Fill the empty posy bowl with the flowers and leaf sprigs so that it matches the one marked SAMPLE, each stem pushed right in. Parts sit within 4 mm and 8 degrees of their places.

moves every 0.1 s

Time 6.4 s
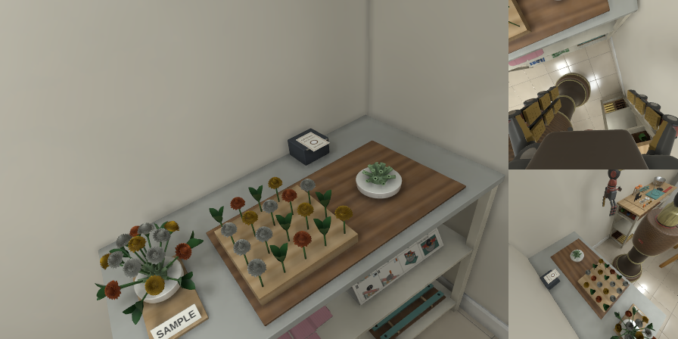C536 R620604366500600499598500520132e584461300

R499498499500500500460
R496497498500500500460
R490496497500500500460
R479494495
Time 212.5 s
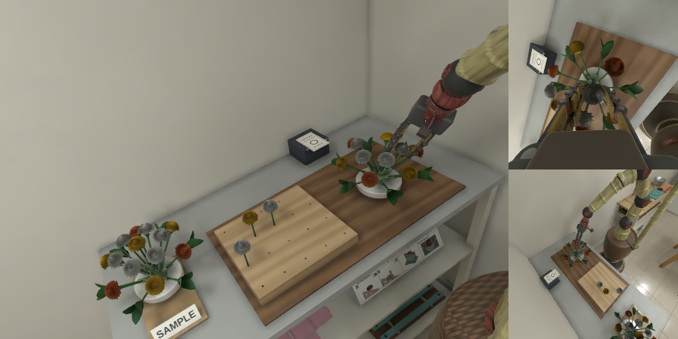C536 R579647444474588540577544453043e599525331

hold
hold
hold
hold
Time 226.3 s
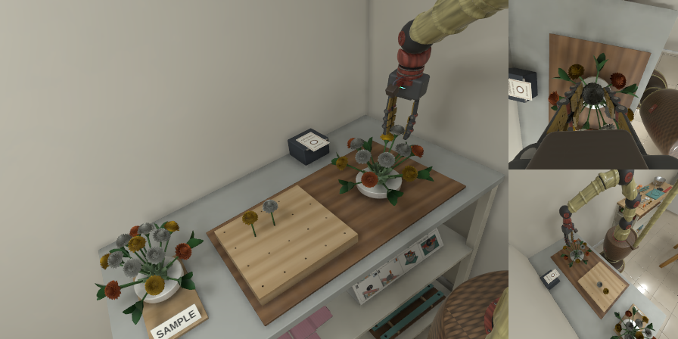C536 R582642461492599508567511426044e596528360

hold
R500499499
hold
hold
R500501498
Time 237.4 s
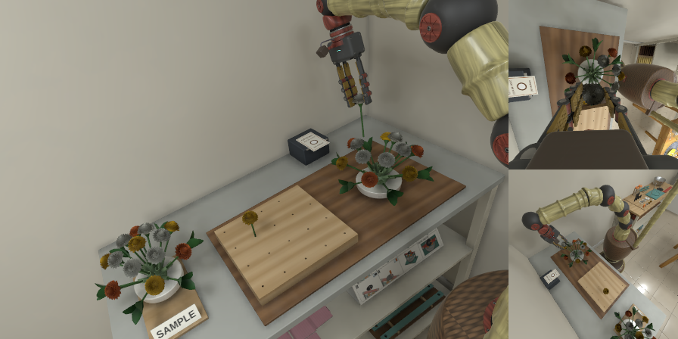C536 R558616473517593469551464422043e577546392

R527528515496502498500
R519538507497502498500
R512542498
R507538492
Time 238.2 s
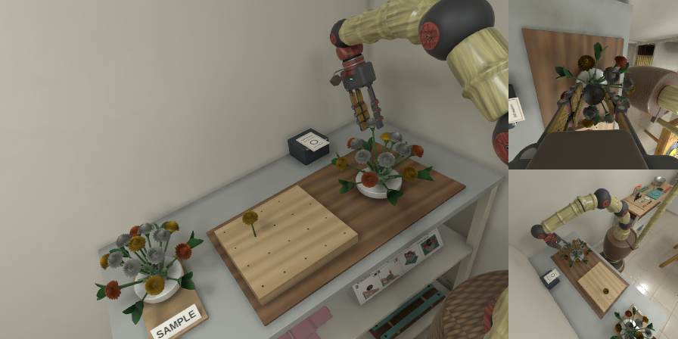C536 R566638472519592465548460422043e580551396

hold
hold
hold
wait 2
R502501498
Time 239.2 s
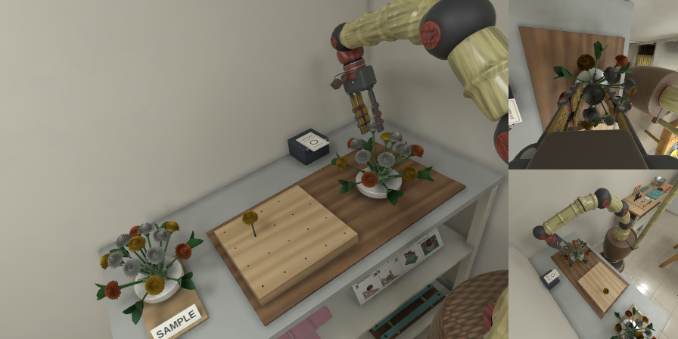C536 R566641471519592465548461422043e580551396

R501505496
hold
hold
hold
R502501497
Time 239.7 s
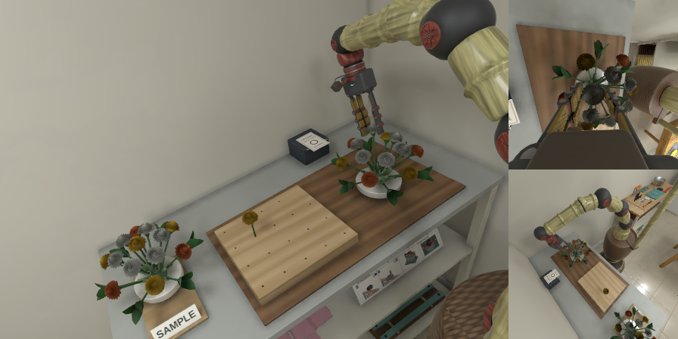C536 R566642471519592465548460422043e580551396

R502504496
R501507495
R501508494
R501507495
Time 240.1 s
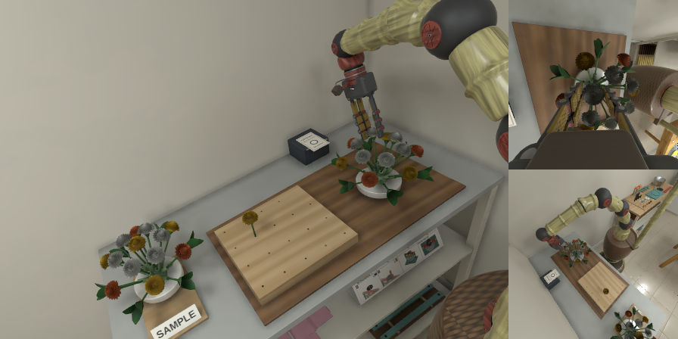C536 R566646469519592465548460422043e580550395

R501504496
R501501498
hold
hold
R501500498500500500512
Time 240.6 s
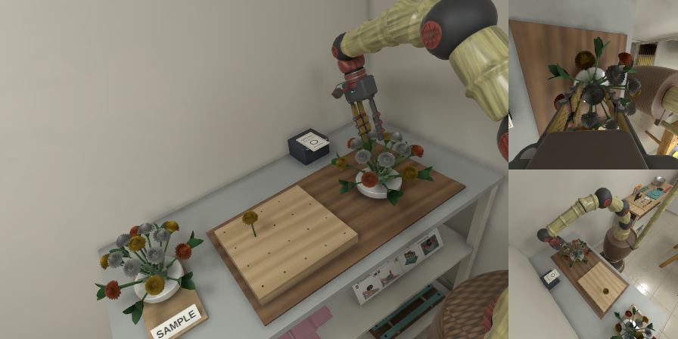C536 R566647468519592465548460422043e580550395

hold
hold
hold
hold
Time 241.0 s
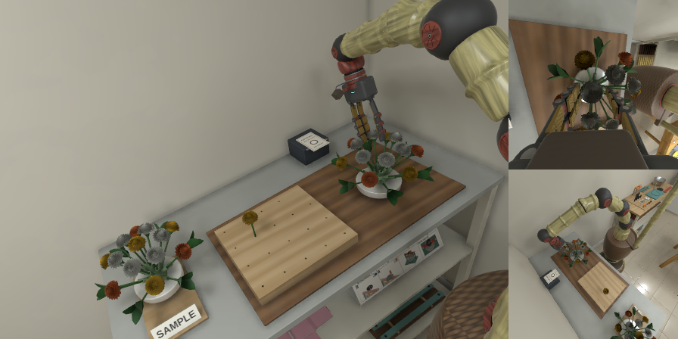C536 R566647468519592465548460422056e580550395

hold
R501495501
R500490502
R497484504
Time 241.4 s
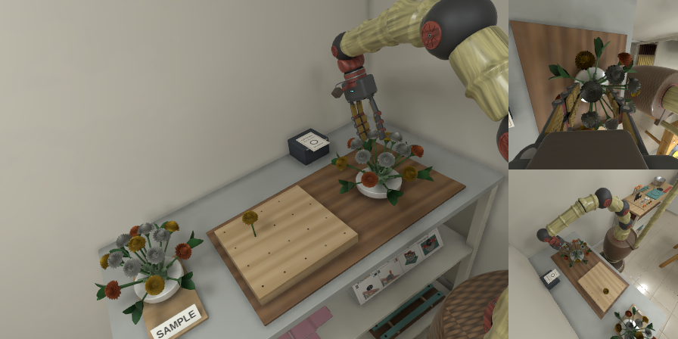C536 R566646469519592465548461422056e580550395

R493479504
R485479499
R475483489501501500500
R465490479502503499500
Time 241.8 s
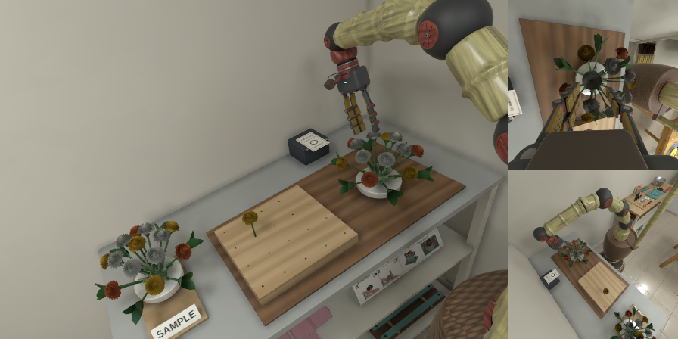C536 R559639469519592466548461421056e577549393

R457494472504505498500
R453498468506506498500
R452498467508508498500
R452499467508509498500
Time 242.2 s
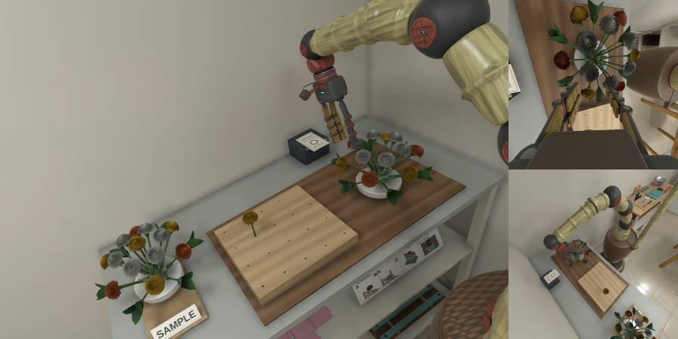C536 R542638459520594471541465416056e570544384

R452498468508509498500
R452499468507509499500
R452498468508509499500
R452499467508509499500
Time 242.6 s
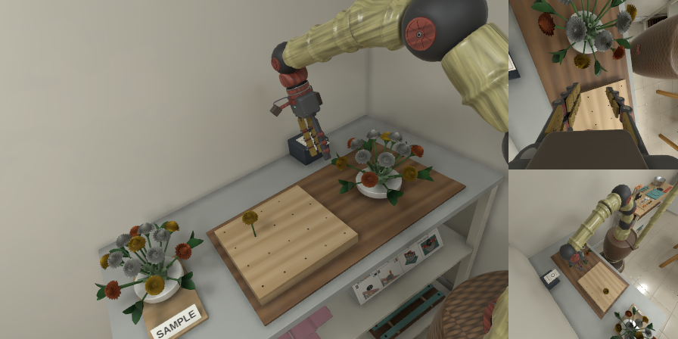C536 R519638444521596480527475407056e563541374

R452497467508509499500
R452498468507509500500
R452499468507509500500
R452500468508509500500
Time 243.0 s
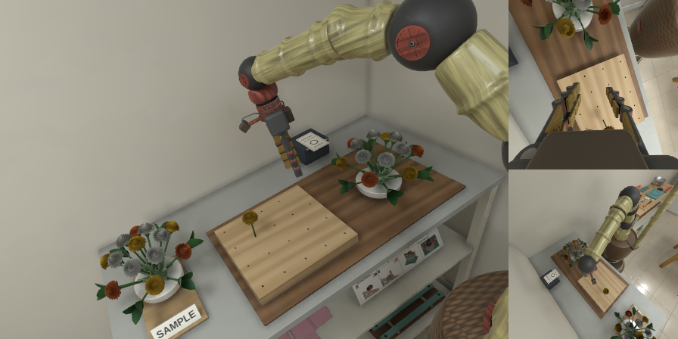C536 R500638433521597488516484403056e555540367

R453500468508509500500
R453502468508509500500
R453507468507508501500
R457512471505506501500
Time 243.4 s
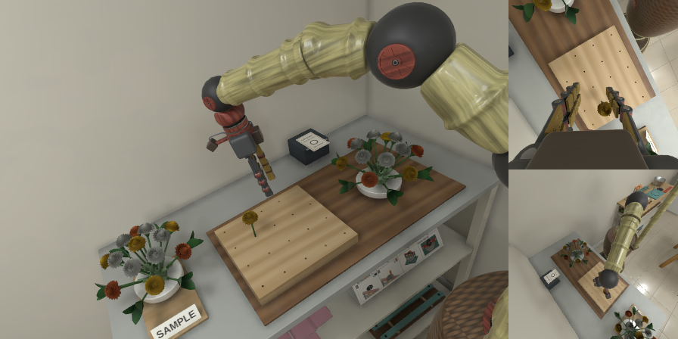C536 R477640419521598497502497400056e545542361

R464516475503504501500
R474515482
R484511488
R493505494
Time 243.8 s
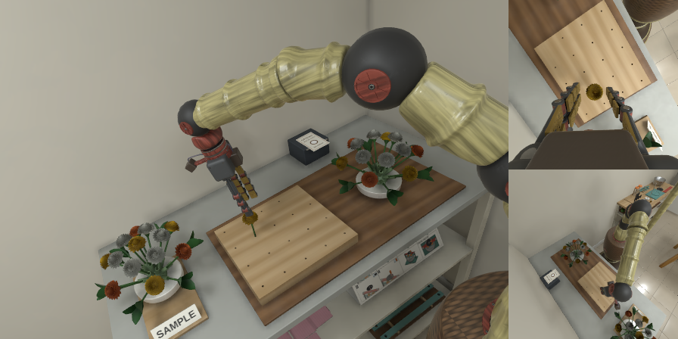C536 R464646412521598499498500400056e537547359

R498501497
hold
hold
hold
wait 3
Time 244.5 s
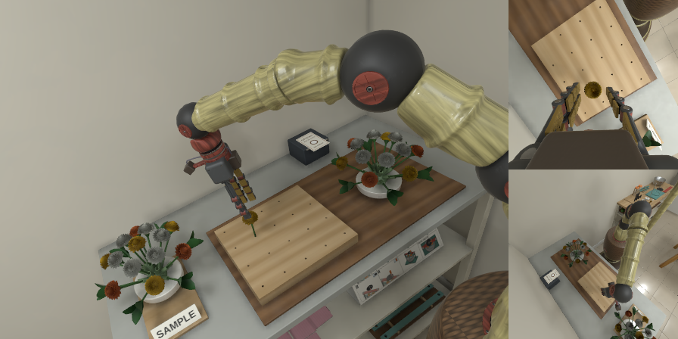C536 R463647411521598499498500400056e536548359

R501504499
R501511499
R501521499500501500500
R501526499
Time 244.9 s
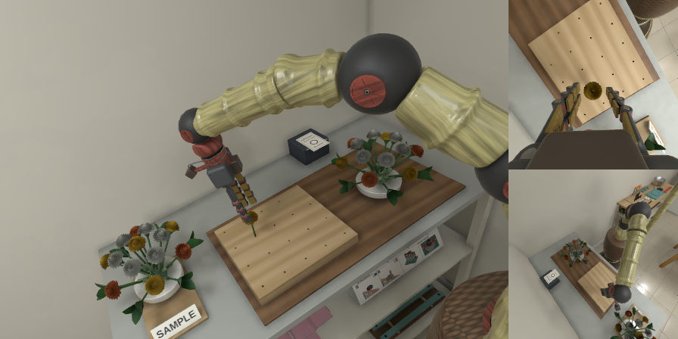C536 R463652411521598499498500400056e535549360

R502523499
R502515499
R502505499501500500500
hold
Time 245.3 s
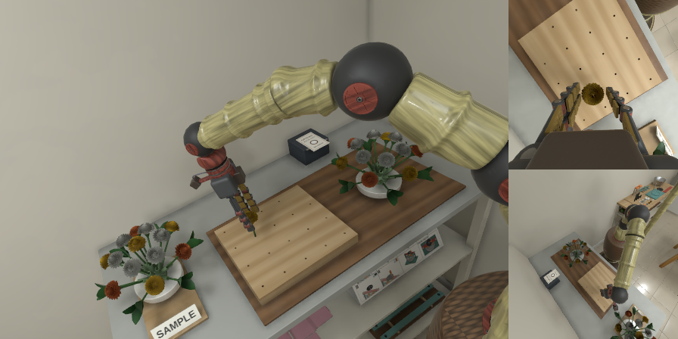C536 R463659411521598499497500400056e534552360

hold
R501498500500500500479
hold
hold
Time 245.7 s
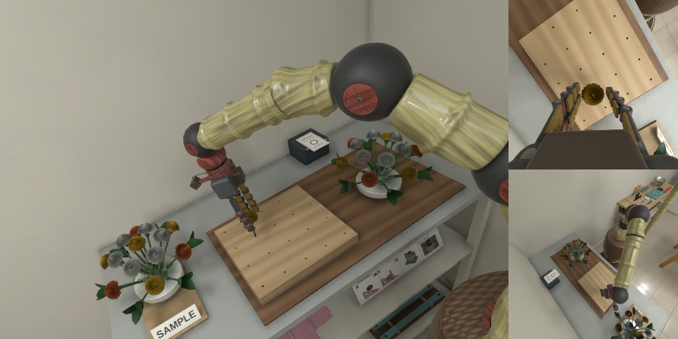C536 R464659411521598499497500400056e533552360

hold
hold
hold
R501498499
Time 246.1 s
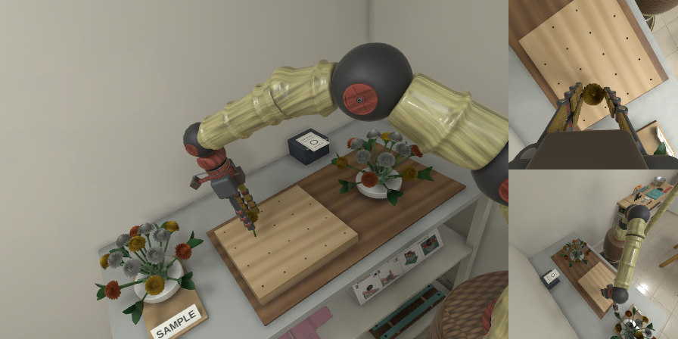C536 R464659411521598499497500400044e533552360

hold
R501497499
R501494499
R501489499
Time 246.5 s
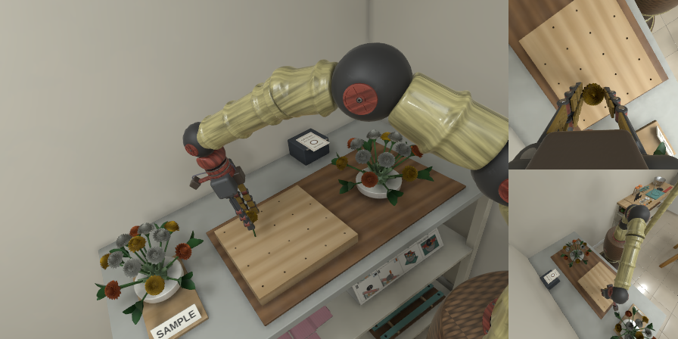C536 R463659411521598499497500400044e534552360

R502481499
R502475499
R502471499
R502472499
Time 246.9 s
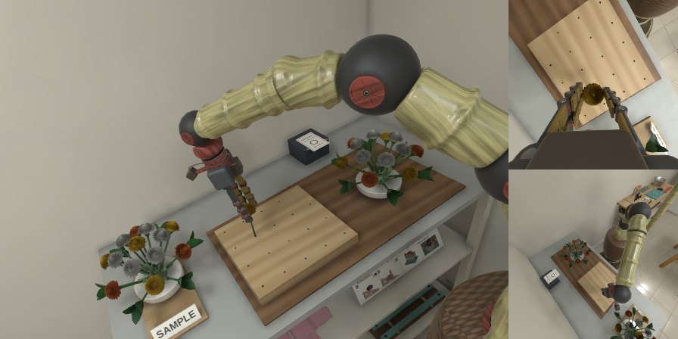C536 R464650411521598500497500400044e536549359

R501477499
R501485499
R501492499
hold
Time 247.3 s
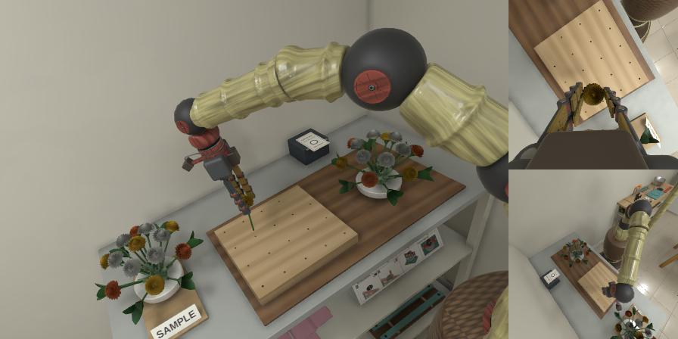C536 R464644411521598499497500400044e537547358

hold
hold
R506497502
R512494504
R522489509
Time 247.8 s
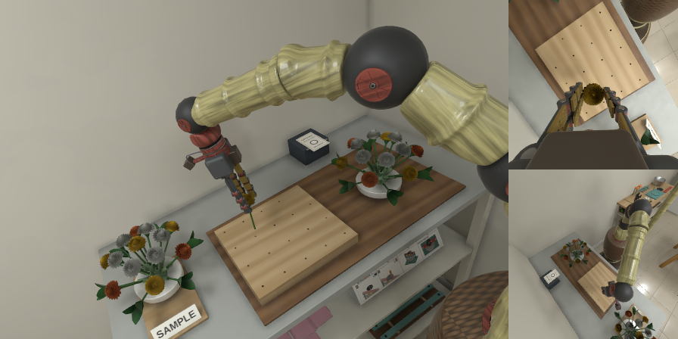C536 R465644411521598499497500400044e538546358

R532485512
R542481517
R547478519
R549477520
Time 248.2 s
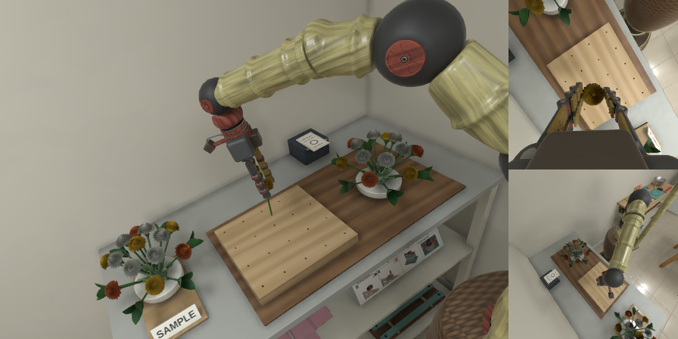C536 R481637418521598499497500400044e549539358

R549477520
R549478520
R549478521
R550478521
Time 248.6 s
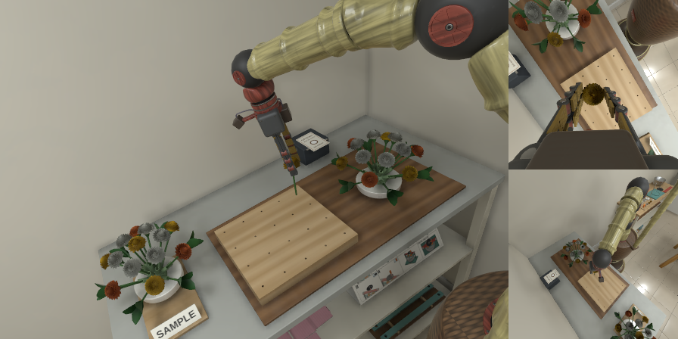C536 R501628426520598499497500400044e562532356

R550477521
R550477520
R550477520
R550478520
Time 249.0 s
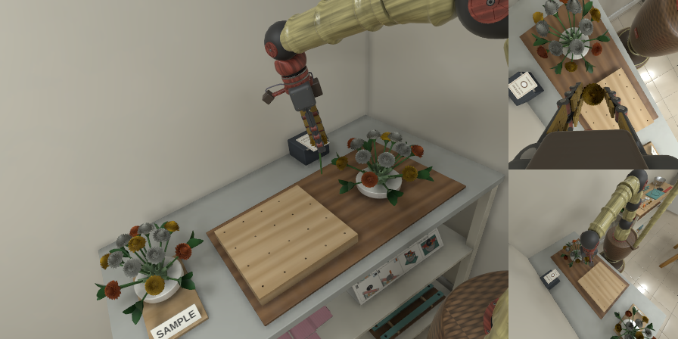C536 R519620433520598499497500400044e572528354

R550478521501499500500
R550478521
R550480521
R551485521500500499500
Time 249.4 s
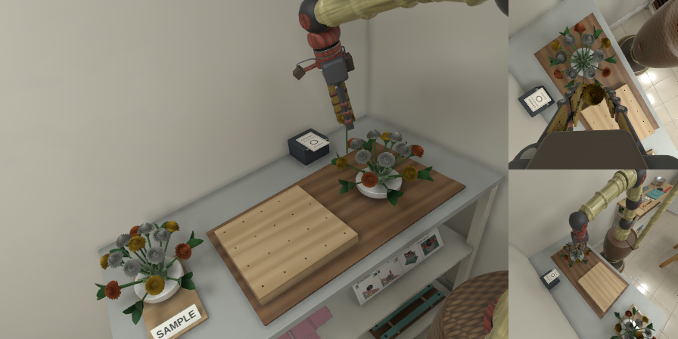C536 R542611443519598500498500400044e581525352

R550493521
R543504518
R535514514
R525528510
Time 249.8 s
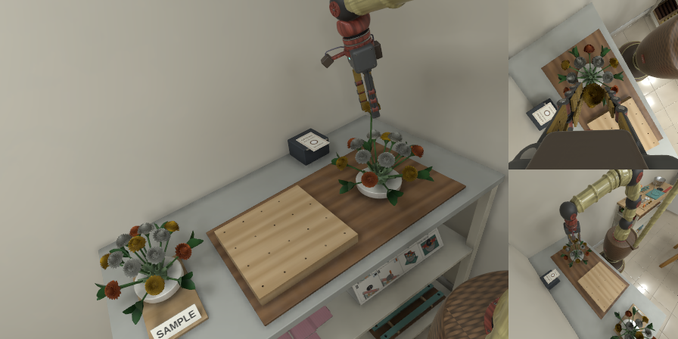C536 R560612450520598499498500400044e586525354

R518539507
R511543504
R507538501
R504527500
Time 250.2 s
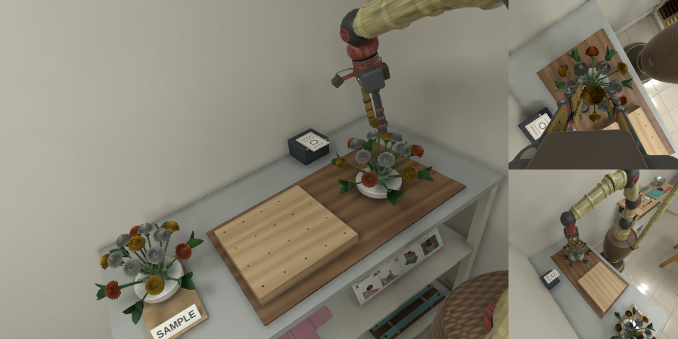C536 R565629452521598499498499400044e586528358

R502516499
R501506499
hold
hold
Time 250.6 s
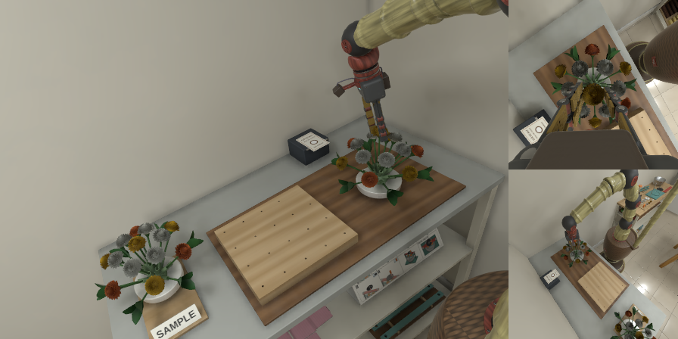C536 R566634452520598500498500400044e585528359

hold
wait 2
R502501499
R502504498
R502507498
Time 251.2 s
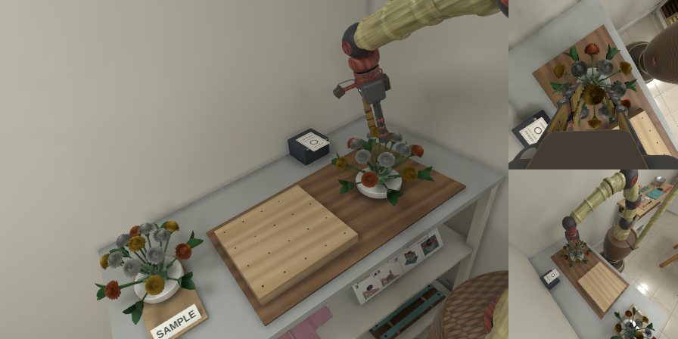C536 R566635452521598500498500400044e585529360

R501506499
R501506500
R501505499
hold
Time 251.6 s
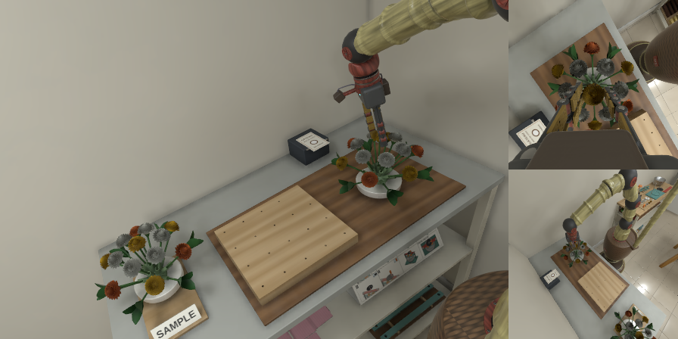C536 R566638452521598500498500400044e585529361

R501499499
hold
hold
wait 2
R502502499
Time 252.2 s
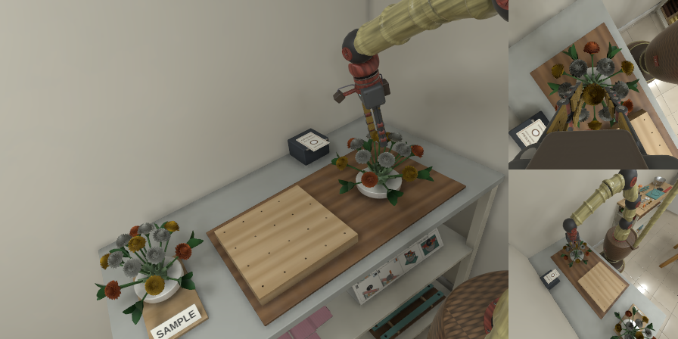C536 R566638452521598500498500400044e585529361

R502505499
R501508499
R501509499
R501508499
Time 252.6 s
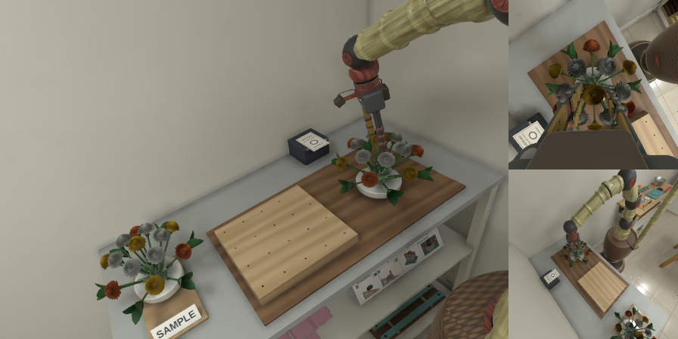C536 R566642452521598500498500400044e585530362

R501505499
R501502499
hold
hold
R501499500500500500511
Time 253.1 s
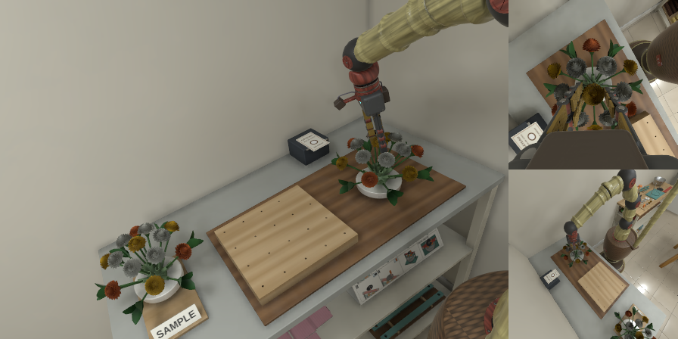C536 R566643452521598500498500400044e585530362

Re498497505
hold
hold
hold
